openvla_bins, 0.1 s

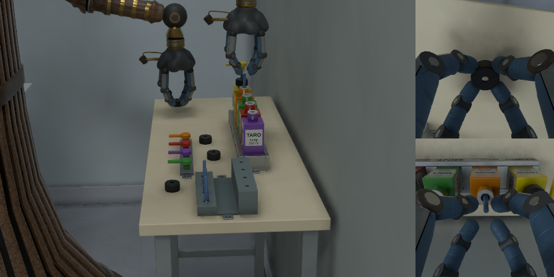R 110 -211 1904, 0 94 34, 68 -25 69, 30, tips 0 -25 179, 25 0 179, 0 25 179, -25 0 179. L -103 -132 2174, 1 94 33, -81 -18 56, 31, tips 0 26 179, 26 0 179, -1 -24 179, -25 0 178. Base. Camera 656, -1 -94 -34

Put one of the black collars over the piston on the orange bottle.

125 130 117 128 128 128 40 128 128 128 128 128 128 128 128 128 128 128 128 130 115 116 129 102 120 21 128 127 127 126 128 127 128 130 127 130 128 127 128 128 128
